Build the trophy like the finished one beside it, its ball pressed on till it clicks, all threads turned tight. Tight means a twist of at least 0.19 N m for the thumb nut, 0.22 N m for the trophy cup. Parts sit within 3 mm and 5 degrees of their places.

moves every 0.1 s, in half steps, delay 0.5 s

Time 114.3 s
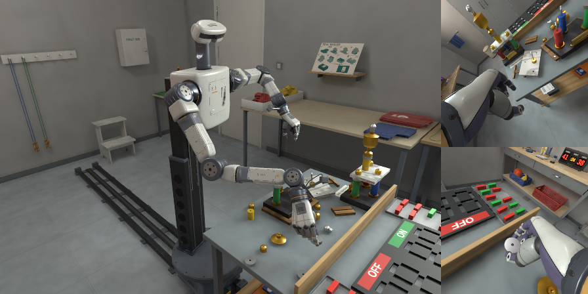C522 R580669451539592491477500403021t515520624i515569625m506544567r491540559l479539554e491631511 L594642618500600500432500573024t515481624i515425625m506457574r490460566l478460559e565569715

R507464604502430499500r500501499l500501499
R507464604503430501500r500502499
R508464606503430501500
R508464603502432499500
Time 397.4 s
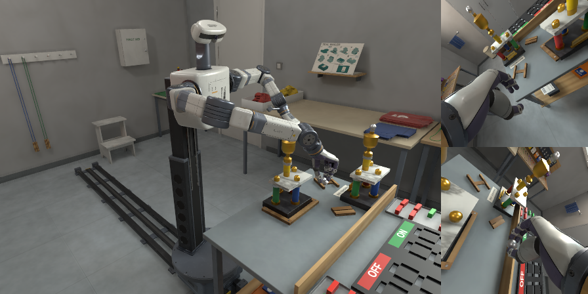C522 R596634494504599489589502545017t515531624i523564625m506563625r490542557l478542551e496561477 L594642618500600500433500574035t515478624i524428625m506428626r490460566l479461560e565568714

R456430564558542525500e451478487
R456436564555540524500t501508498i500496499m500497499
R458452559550536522500t501509498m500496499
R464472550543532519500
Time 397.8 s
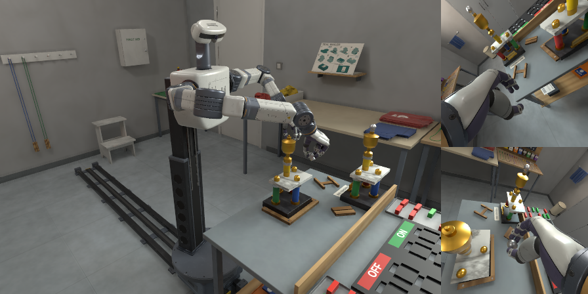C522 R588617507490597523597504522017t515530624i523563625m506562625r490543556l478542551e489553474 L594642618500600500433500574035t515478624i524428625m506428626r490460566l479461560e565568714

R475500533530522513500t500508498
R486518520518512508500t500506498i499497499m500497498
R495518507r500500501
hold
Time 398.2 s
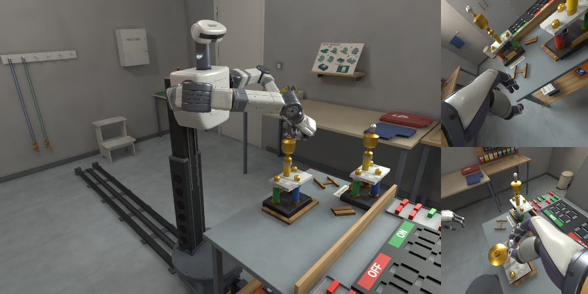C522 R577599524488573567598521494017t515530624i523563625m506563625r490543556l478542551e479548472 L594642618500600500433500574035t515478624i524428625m506428626r490460566l479461560e565569714

R502502499500500500500m500497499
R500500500
hold
R499502498502500492500
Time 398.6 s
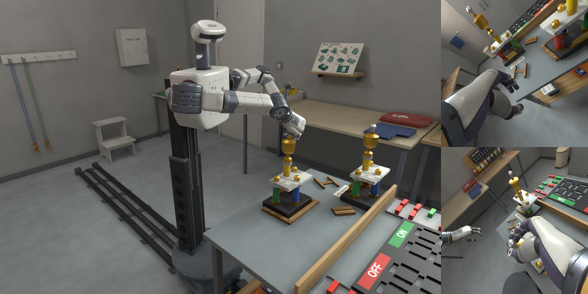C522 R571596532495555583593533484017t515530624i524563625m506563625r490543556l478542551e473549470 L594642618500600500433500574035t515478624i524428625m506428626r490460566l479461560e565569714

R499506498504500486500
R498512497504500486500
R498514497503500489500
R499516498
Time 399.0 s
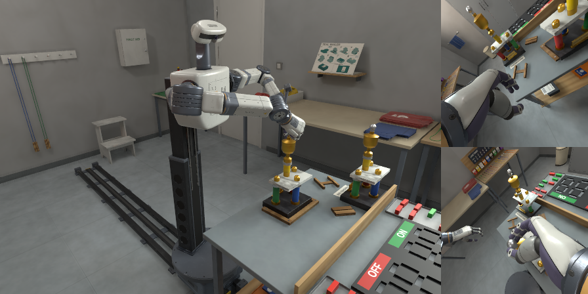C522 R571597533495554584593534484018t515530624i523563625m506563625r490543557l478542551e473550470 L594642618500600500433500574035t515478624i524428625m506428626r490460566l479461560e565569714

R500516500
hold
R500504500
hold
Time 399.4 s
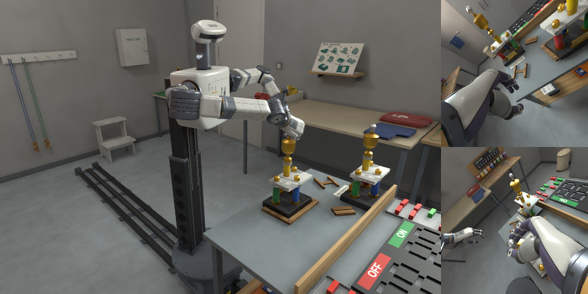C522 R571598532499553585595528484018t515530624i523563625m506563625r490543557l478542551e471553469 L594642618500600500433500574035t515478624i524428625m506428626r490460566l479461560e565569714

hold
Rt500503500i500498500m500498500
Rt500499500i500499500m500499500
Rt500498500i500502500m500502500
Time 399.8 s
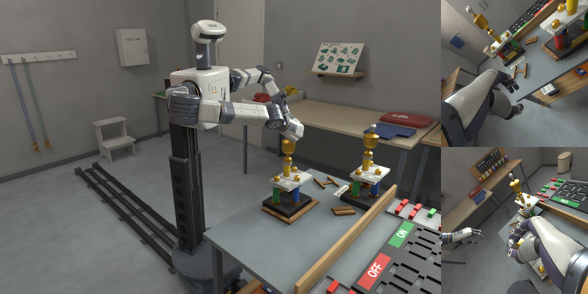C522 R571601532500552585595526485018t515530624i523563625m506563625r490543557l478542551e471556468 L594642618500600500433500574035t515478624i524428625m506428626r490460566l479461560e565569714

Rt500496500i500505500m500505500
Rt500490500i500512500m500512500r500499502l500499501
Rt500483500i500517500m500518500r500498503l500498504
Rt500486500m500514500r500497504l500499503
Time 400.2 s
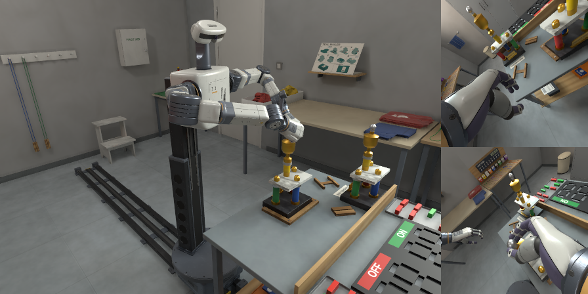C522 R571601532500552585595526485018t515530624i524564626m506563625r490543557l478542551e471556468 L594642618500600500433500574035t515478624i524428625m506428626r490460566l479461560e565569714

Rr500497504l501499506
Rr500498504
R500498500r500500502
R501478497r500500502e498486501
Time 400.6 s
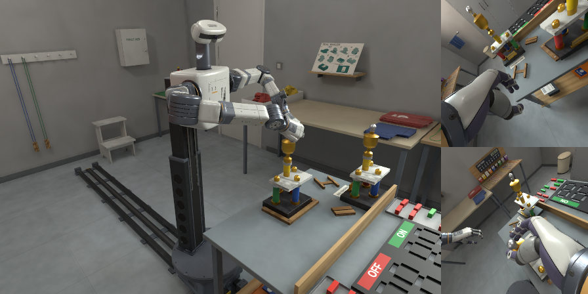C522 R571601532500552585595526485033t515523624i524572626m506571625r490543558l478541552e471556468 L594642618500600500433500574035t515478624i524428625m506428626r490460566l479461560e565569714

R500454493r500500502l500499501e495472503
R500438491499498498500
R500436493494496494500r500501501
R503448501484486479500r500501501
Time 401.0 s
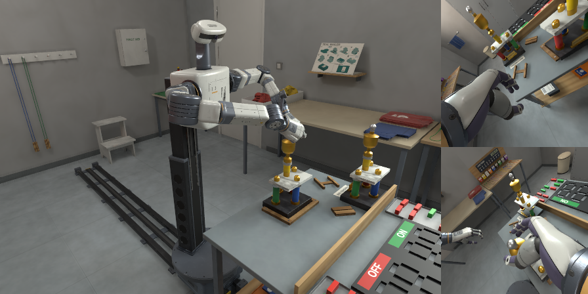C522 R571601532500552585595526485055t515512624i524582625m506582625r490539563l479540558e471556468 L594642618500600500433500574035t515478624i524428625m506428626r490460566l479461560e565569714

R506466510471476466500
R508482518464470456500
R508486523462468453500e510502501
R507490524460466449500e510504501
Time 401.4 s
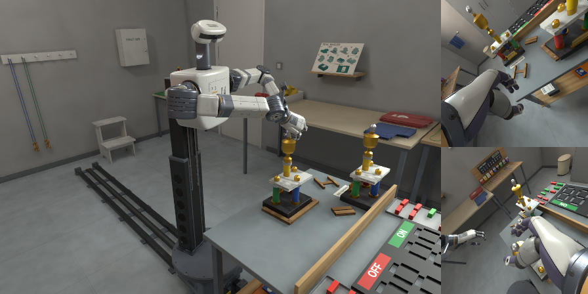C522 R571593531500552585596525485056t515511624i524582625m506582625r490539565l479539559e469552468 L594642618500600500433500574035t515478624i524428625m506428626r490460566l479461560e565569714

R505492525460466449500
R503494526459466452500
R504494523459466452500
R506494522462466453500e509514500
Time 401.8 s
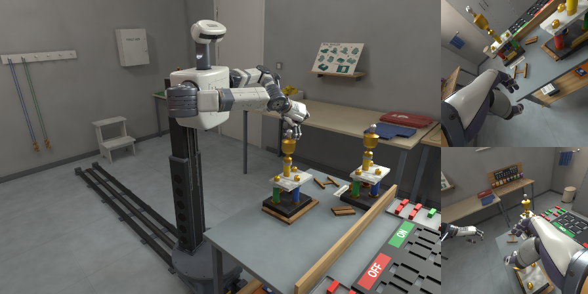C522 R572585533502570572600497501056t515511624i524582625m506582625r491540566l479539559e470551469 L594642618500600500433500574035t515478624i524428625m506428626r490460566l479461560e565569714

R505496520465468455500
R503498517471476466500
R500498512480484477500
R500498504490492487500
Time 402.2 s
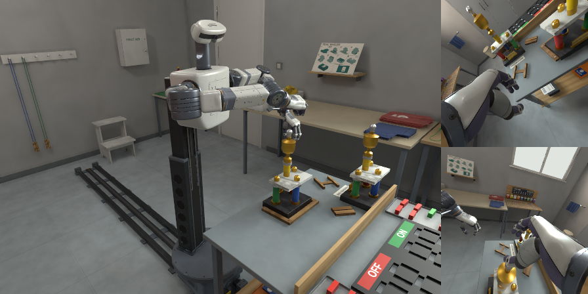C522 R574584537515585550589466531056t515511624i524582625m506582625r491540566l479539559e472552469 L594642618500600500433500574035t515478624i524428625m506428626r490460566l479461560e565568714

hold
R500500500
hold
hold
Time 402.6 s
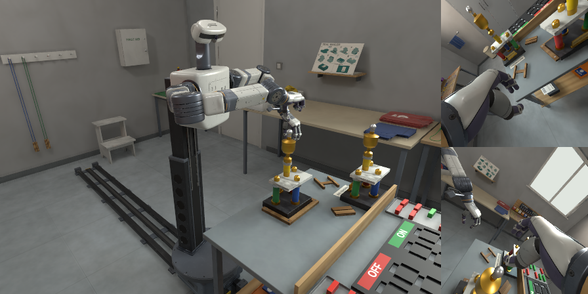C522 R575584540531589535570454555056t515511624i524582625m506582625r491540566l479539559e474555469 L594642618500600500433500574035t515478624i524428625m506428626r490460566l479461560e565568714

Rt516508501i501510499m500505501r500500502
Rt542528494i502528494m500520501r499500517l500499504
Rt554552478i502549482m499545496r496527548l497508529
Rt539568461i502549475m498559481r492578546l487542544
Rt498571454i501532478m498549476r493598517l479574528
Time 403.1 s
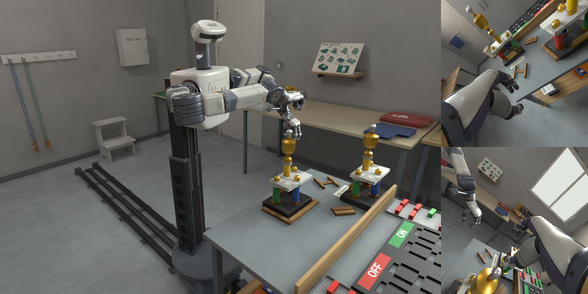C522 R576583541535588532565453560056t515511624i524582625m506582625r491540566l479539559e474556469 L594642618500600500433500574035t515478624i524428625m506428626r490460566l479461560e565568714

Rt484547467i501514487r496576488l483572501
Rt487520486i500505494m499511490r499534482l494547482
Rt492504499r500511491l500515490
R500504500t497501500r500505495l501506494
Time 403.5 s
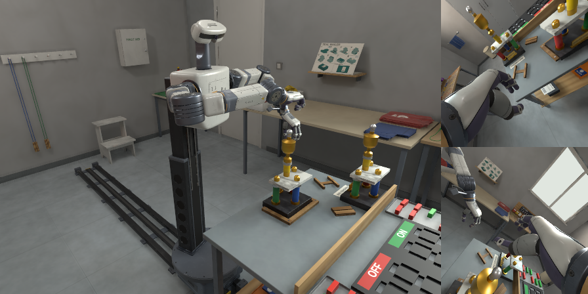C522 R576583541534588532565453560056t564545614i526620616m506614626r489548601l480540577e474556469 L594642618500600500433500574035t515478624i524428625m506428626r490460566l479461560e565568714

R500522500r500504496l500503496
R500544500t499501499r500503497
R500564500e498526497
R500576500l500501500e502528499
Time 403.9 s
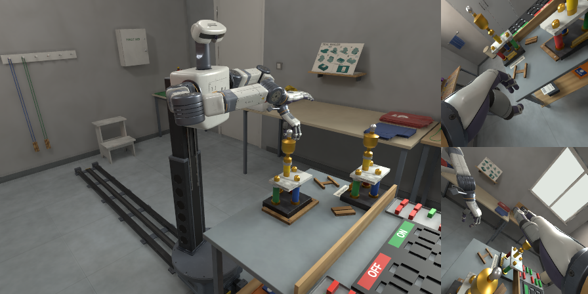C522 R576583541534588532565453560030t559602575i527643598m504653603r482640602l460618590e474556469 L594642618500600500433500574035t515478624i524428625m506428626r490460566l479461560e565568714

R500584500
R500584500
R500576500
R500568500
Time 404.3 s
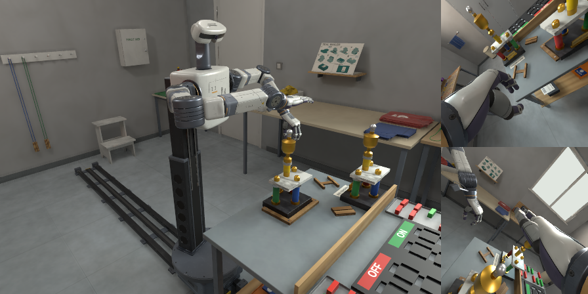C522 R576588541534588532565453560030t556604574i527643597m504654602r482644598l460622585e474559469 L594642618500600500433500574035t515478624i524428625m506428626r490460566l479461560e565568714

R500552500
R500536500e504514502
R501524502
R501520502
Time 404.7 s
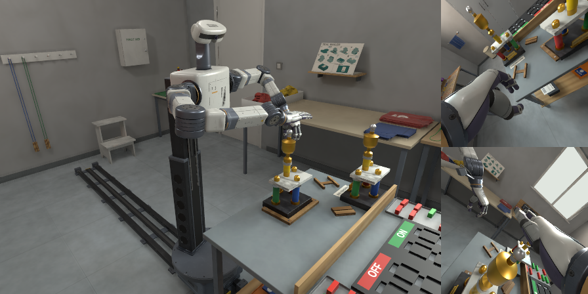C522 R576607541534588532565453560030t556604574i527643597m504654602r482645597l460623585e474566468 L594642618500600500433500574035t515478624i524428625m506428626r490460566l479461560e565569714

R501522502
R500528500
R500536500
R500542500
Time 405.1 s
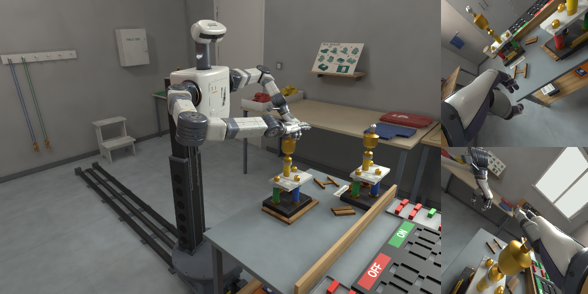C522 R576617541534588532565453560030t556604574i527643597m504654602r482645597l460623585e475573469 L594642618500600500433500574035t515478624i524428625m506428626r490460566l479461560e565568714

hold
R498540501
hold
R498536501
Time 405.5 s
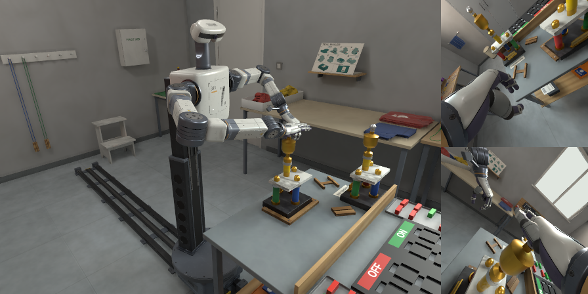C522 R576618541535588531565453560030t556604574i527643597m504654602r482645597l460623585e476574469 L594642618500600500433500574035t515478624i524428625m506428626r490460566l479461560e565568714

R498520501
R498498501
R498472501e491488496
R497450499e491478496
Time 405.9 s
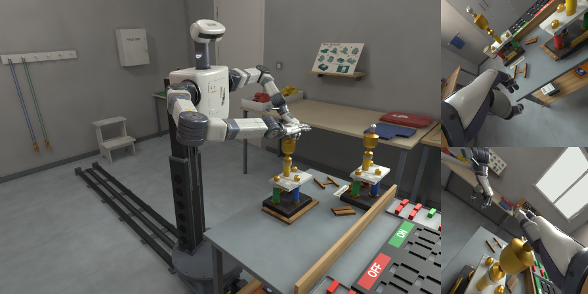C522 R576618541535589530565453560030t556604574i527643597m504654602r482645597l460623585e476573469 L594642618501600500433501574035t515478624i524428625m506428626r490460566l479461560e565568714

R496444500e491474496
R497456502e494478497
R500474500
hold
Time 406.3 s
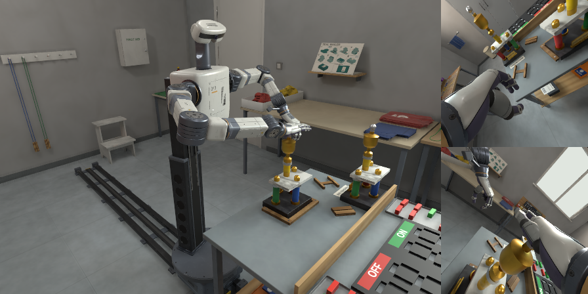C522 R576617541534589531565454560030t556604574i527643597m504654602r482645597l460623585e476573469 L594642618500600500433500574035t515478624i524428625m506428626r490460566l479461560e565568714

hold
hold
R497478506
R495460519
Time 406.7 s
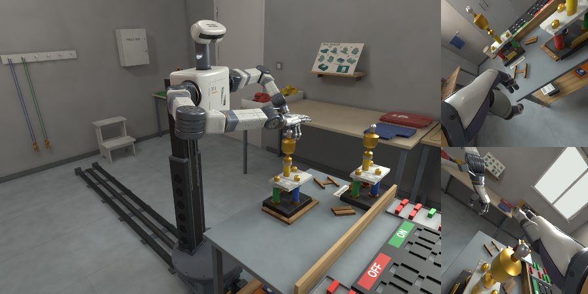C522 R575607541535588532565453560030t556604574i527643597m504654602r482645597l460623585e475568468 L594642618500600500433500574035t515478624i524428625m506428626r490460566l479461560e565569715

R489458550
R485472578
R484484581
R486494568e534438520
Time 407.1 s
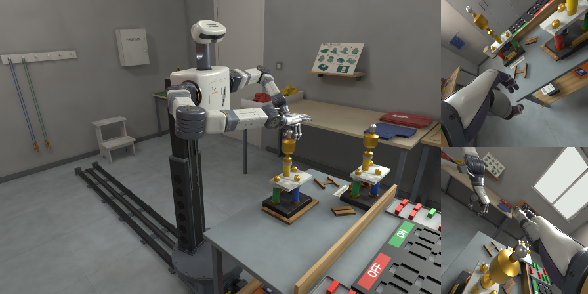C522 R576607540534588532565453560030t556604574i527643597m504654602r482645597l460623585e474567468 L594642618500600500433500574035t515478624i524428625m506428626r490460566l479461560e565569715

R485498562e532498512
R483498567e535552505
R480498583500500500500
R479494597
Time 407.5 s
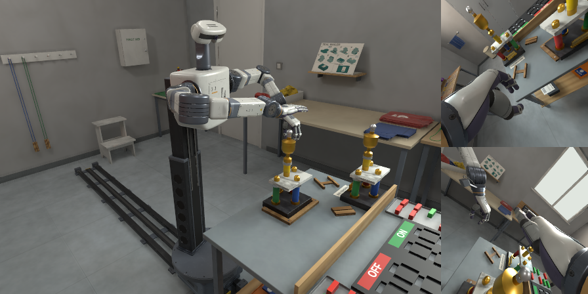C522 R573599552535588532565453560030t556604574i527643597m504654602r482645597l460623585e478556470 L594642618500600500433500574035t515478624i524428625m506428626r490460566l479461560e565569715

R481494600
R483494588
R487496563
R490498538502500499500
